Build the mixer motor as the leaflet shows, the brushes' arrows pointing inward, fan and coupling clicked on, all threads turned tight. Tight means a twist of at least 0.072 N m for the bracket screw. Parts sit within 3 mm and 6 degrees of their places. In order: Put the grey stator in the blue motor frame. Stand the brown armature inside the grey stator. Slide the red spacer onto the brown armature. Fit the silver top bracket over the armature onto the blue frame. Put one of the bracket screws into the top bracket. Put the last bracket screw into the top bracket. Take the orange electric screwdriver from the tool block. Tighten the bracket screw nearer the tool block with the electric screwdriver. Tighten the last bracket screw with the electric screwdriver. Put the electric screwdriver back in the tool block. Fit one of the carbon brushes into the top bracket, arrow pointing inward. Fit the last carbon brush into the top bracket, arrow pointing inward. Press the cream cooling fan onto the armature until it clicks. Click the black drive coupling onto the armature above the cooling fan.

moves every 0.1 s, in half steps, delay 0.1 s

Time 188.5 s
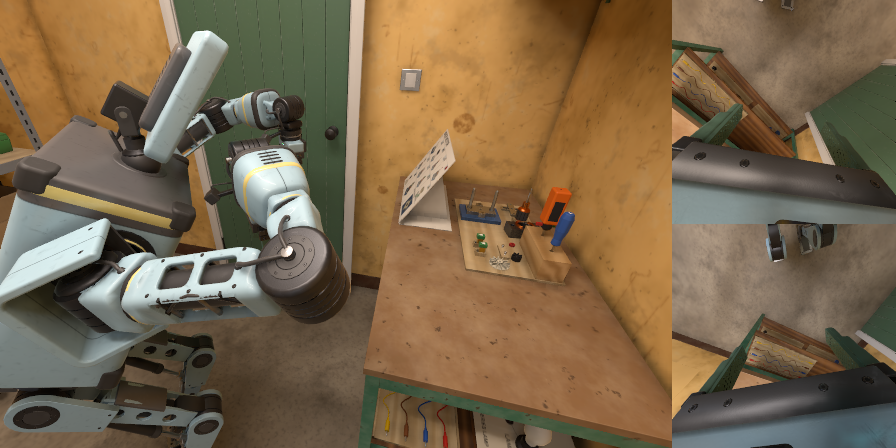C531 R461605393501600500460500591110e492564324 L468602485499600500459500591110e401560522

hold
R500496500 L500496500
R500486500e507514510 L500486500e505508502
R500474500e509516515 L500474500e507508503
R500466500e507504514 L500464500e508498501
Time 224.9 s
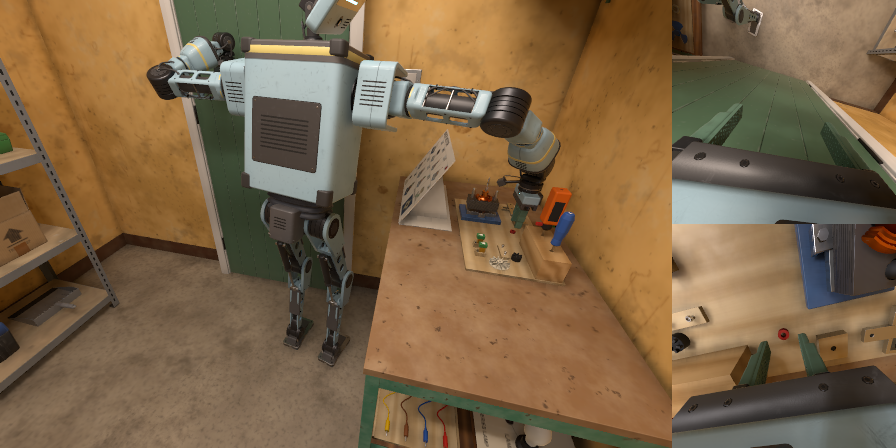C531 R662641482500600500525500597040e608540451 L386562621500600501402500520110e343539565

R499534498
R498516501
hold
hold
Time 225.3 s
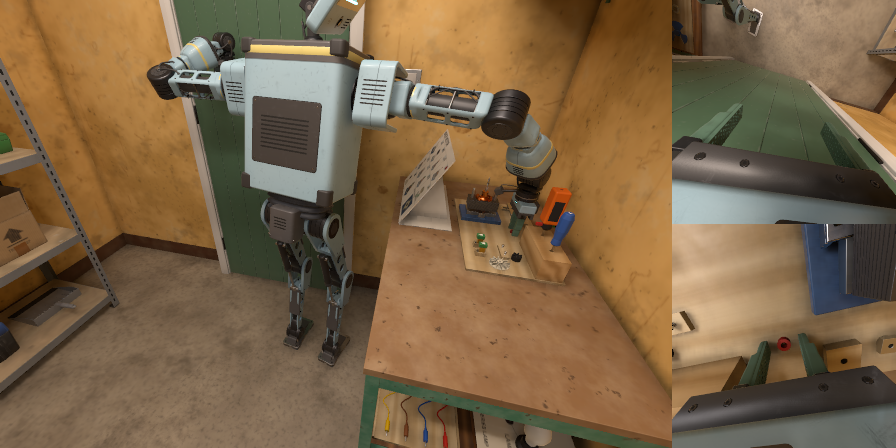C531 R662648482500600500525500597040e610542455 L386562621500600501402500520110e343539565

R500500500500500500460
hold
hold
hold
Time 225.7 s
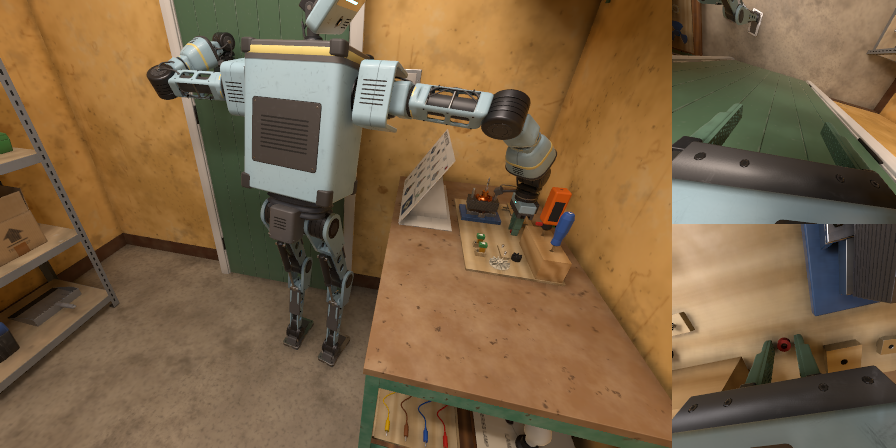C531 R662648482500600500525500597022e610542455 L386562621500600501402500520110e343539565

hold
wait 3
R499484502
R494466510
R486438524
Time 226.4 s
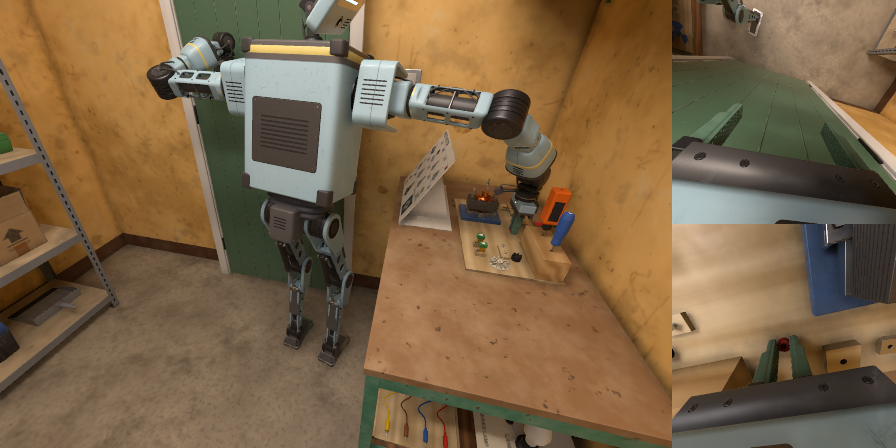C531 R662647482500600500525500597017e610542454 L386562621500600501402500520110e343539565

R475414540
R469400547e471484460
R465396555e475490467
R464396559e485490481
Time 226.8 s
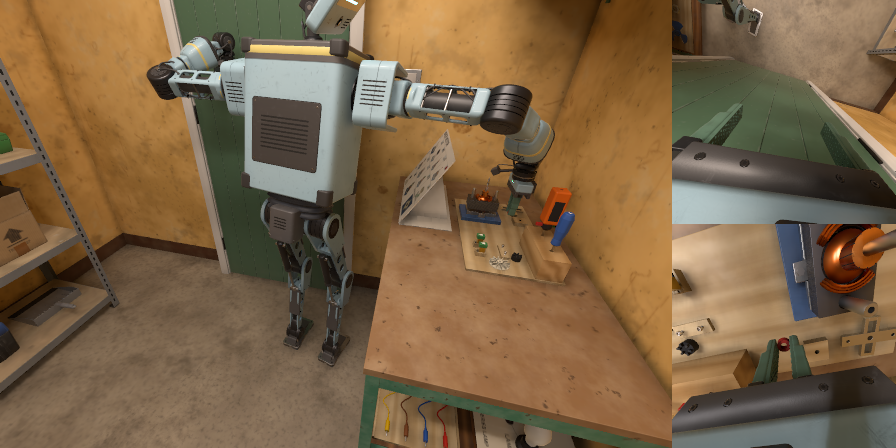C531 R657629489501600500525500597017e604538446 L386562621500600501402500520110e343539565

R464400559e491494490
R459418565
R458440567
R465468557
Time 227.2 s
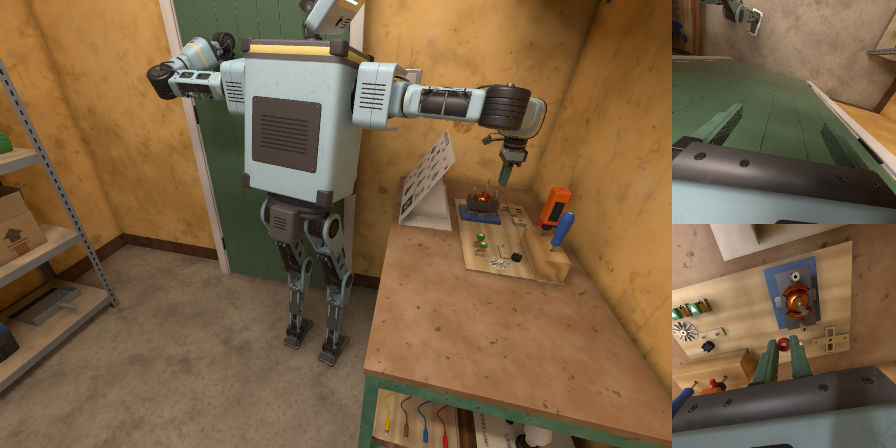C531 R649608503501600500526500597017e602536443 L386562621500600501402500520110e343539565

R477488539
R489498520
hold
hold
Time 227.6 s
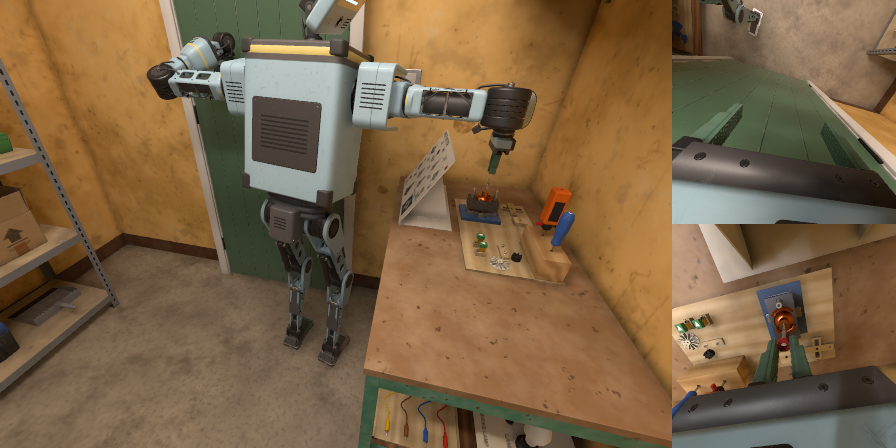C531 R643604512500600500526500597017e604536446 L386562621500600501402500520110e343539565

hold
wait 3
R500508500
R500518500
R502524499
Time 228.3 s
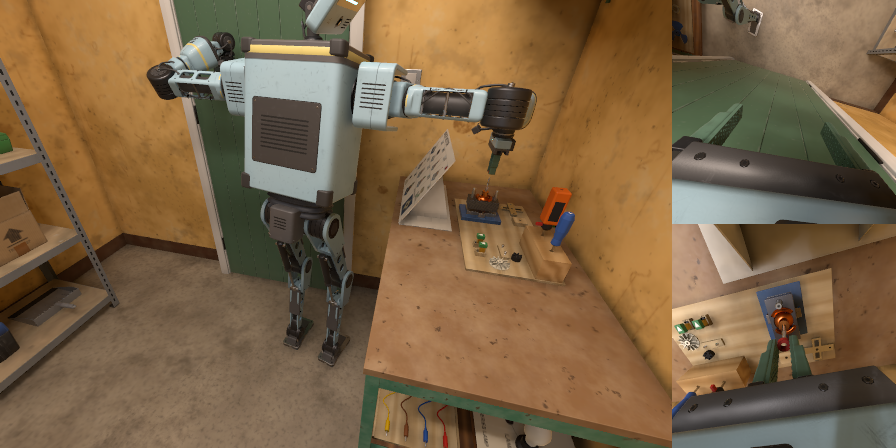C531 R643604511500600500526500597017e604536446 L386562621500600501402500520110e343539565

R502526499
R500526500
R498524501
R500518500
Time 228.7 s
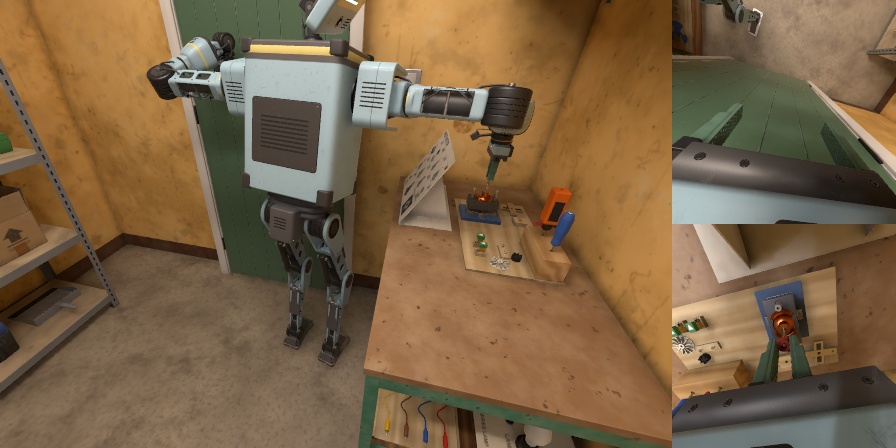C531 R644610511500600500525500597017e605537447 L386562621500600501402500520110e343539565

R500514500
R500512500
R500510500
R500506500
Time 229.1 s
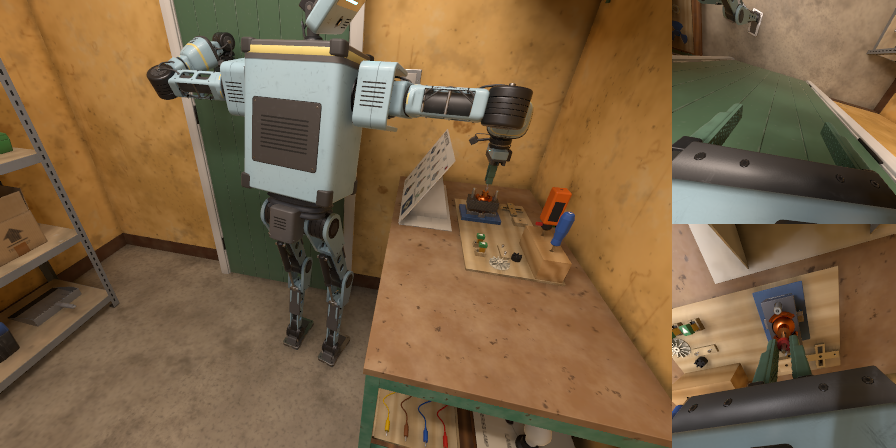C531 R644613512500600500525500597017e606537448 L386562621500600501402500520110e343539565

R500502500
hold
hold
R500516500
R500532500
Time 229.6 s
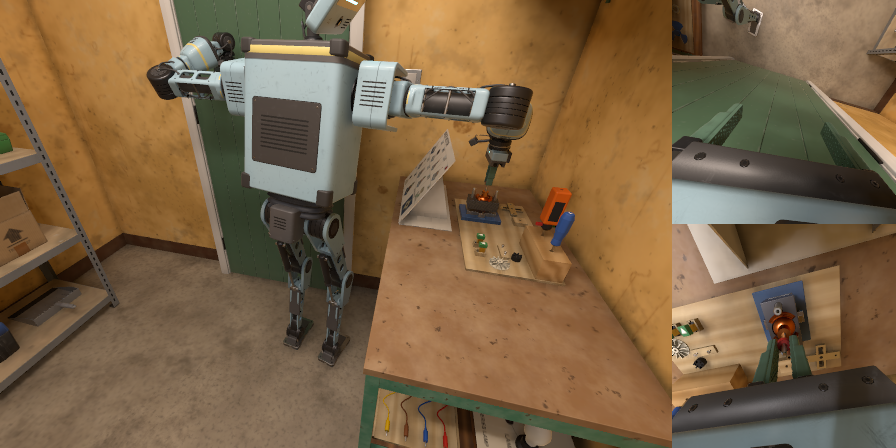C531 R644614511500600500525500597017e606537448 L386562621500600501402500520110e343539565

R500530500
R500522500
R500514500
R500508500
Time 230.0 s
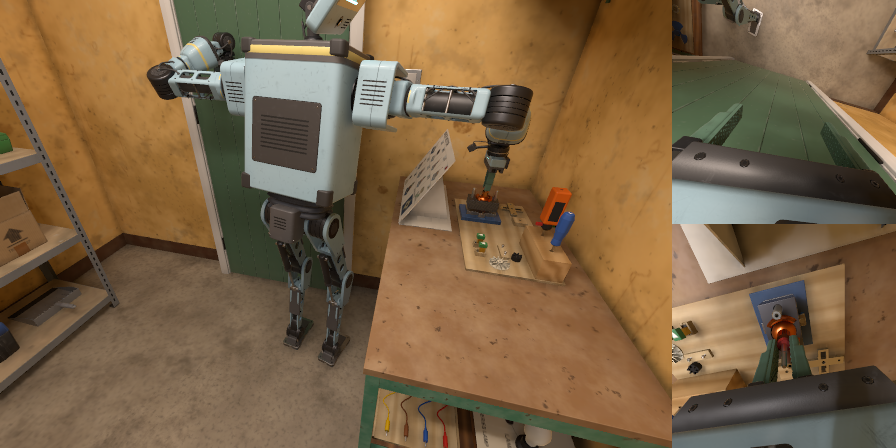C531 R644620512500600500525500597017e607537449 L386562621500600501402500520110e343539565

R499504498
hold
hold
hold
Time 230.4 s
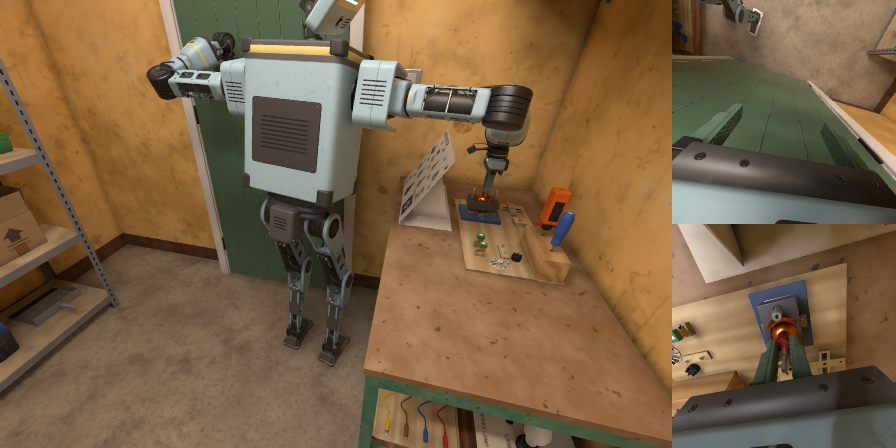C531 R644622511500600500525500597017e607537450 L386562621500600501402500520110e343539565

R500500500500500500514
hold
hold
hold
R500492500
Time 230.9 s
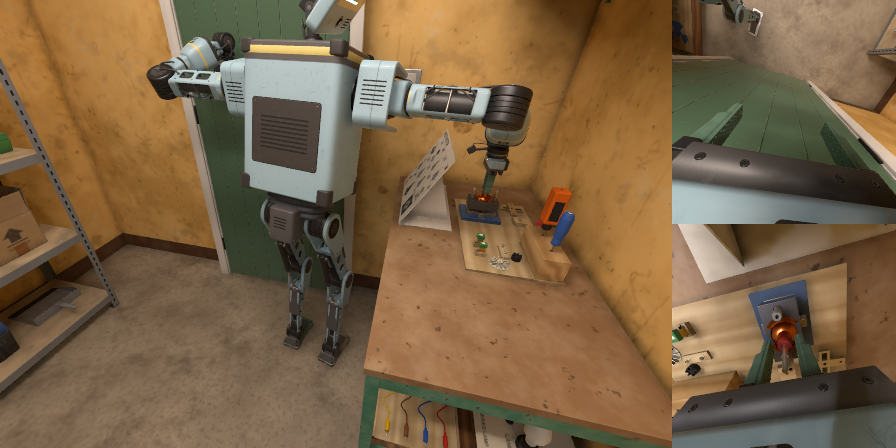C531 R644622511500600500525500597031e607537450 L386562621500600501402500520110e343539565

R500478500
R501456502e490502484
R505432503500504500500
R516430504500518500540
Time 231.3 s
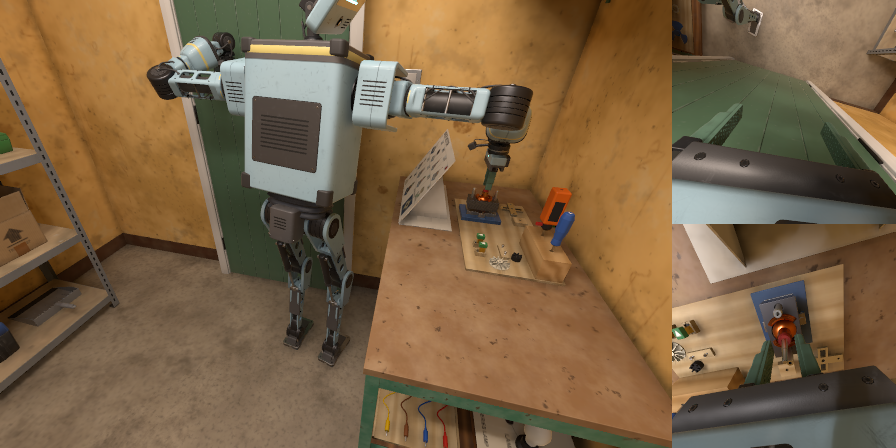C531 R644616511500600500526500597031e606537448 L386562621500600501402500520110e343539565

R531450508500540500540
R549476514501562502540
R565504518501578502540
R572526520500588500532
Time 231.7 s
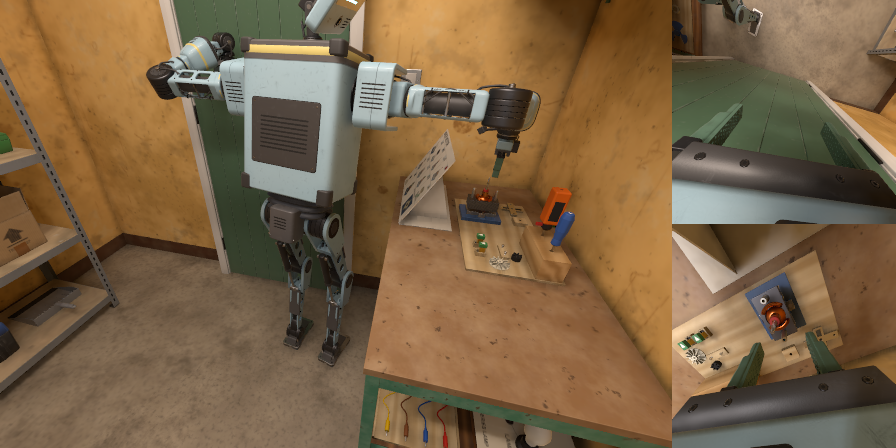C531 R650605513500600500552500585067e607537450 L386563621500600501402500520110e343539565

R572542520498590501500
R571558519498590501500
R569576519499586498500
R565590518499580498500
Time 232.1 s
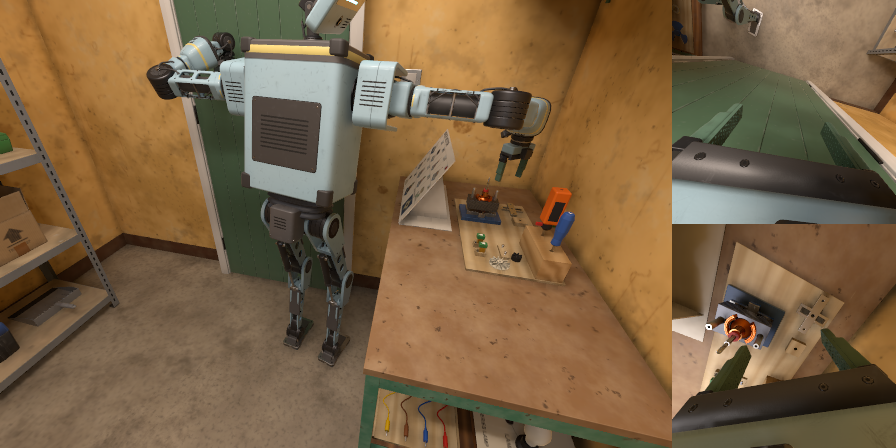C531 R666613518499600500594501533099e614541463 L386562621500600501402500520110e343539565

R560598515499572498500
R546586511499558498500
R531562506499538498500
R518536504499520498500e503514534
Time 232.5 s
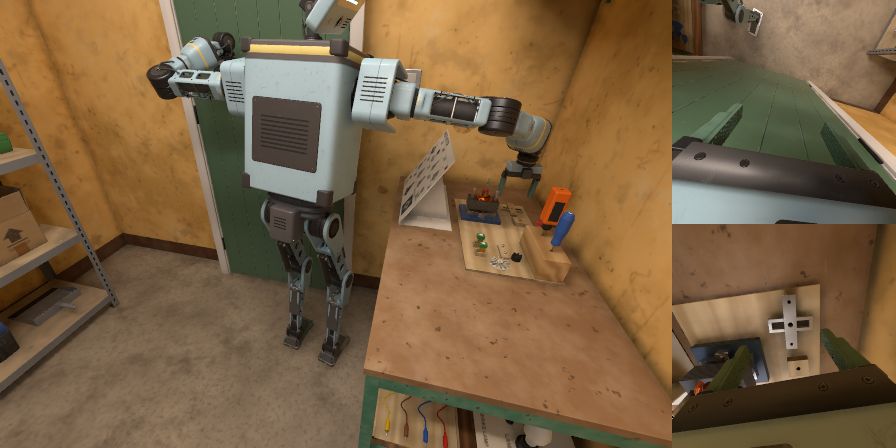C531 R678633521499600500598501479099e619550480 L386562621500600501402500520110e343539565

R506514500499508498500
hold
hold
R500502500
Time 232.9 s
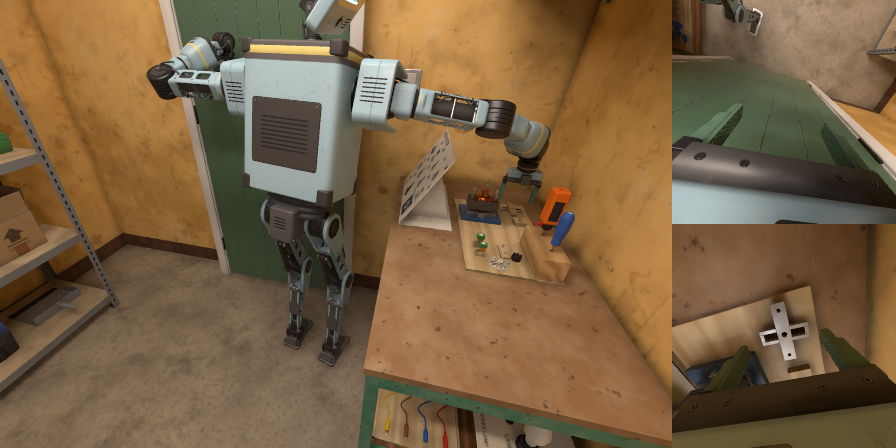C531 R680637522500600500595500470099e620552485 L386562621500600501402500520110e343539565

R500508500
R500522500
R500536500
R500546500
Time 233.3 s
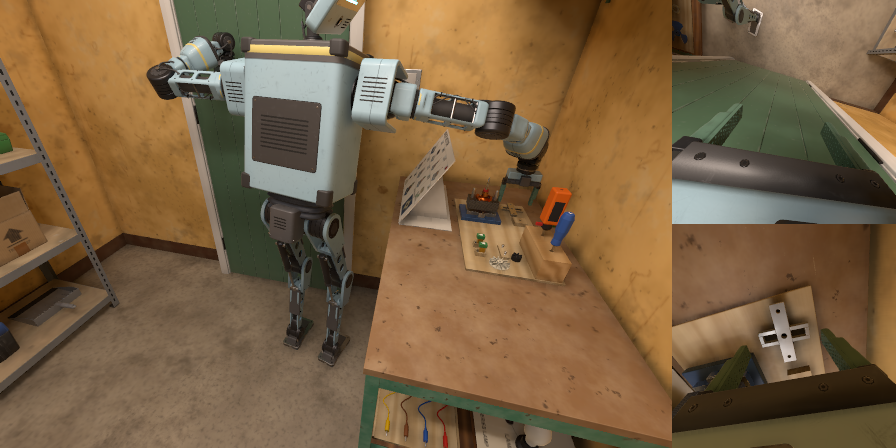C531 R680640522500600500595500470099e620553486 L386562621500600501402500520110e343539565

R500540500
R500522500
R502508499
hold
